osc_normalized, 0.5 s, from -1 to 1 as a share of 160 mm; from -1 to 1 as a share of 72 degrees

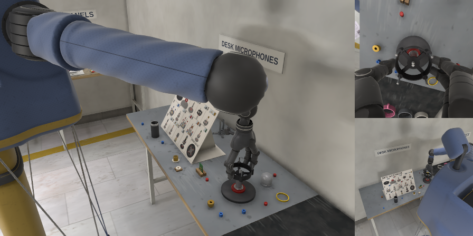R 639 -501 116, 0 0 -100, 100 8 0, 82, tips 0 -55 177, 15 49 178, -15 50 178. Base. Camera -54 -1106 797, 49 74 -45, 82 -57 -3

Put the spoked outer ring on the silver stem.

[-0.002, 0.003, 0.003, 0.000, 0.000, 0.000, -0.17, 0.000, -0.129, 0.005, 0.000, 0.103, 0.006, 0.000, 0.103, 0.006, 0.000, 0.000, 0.000]
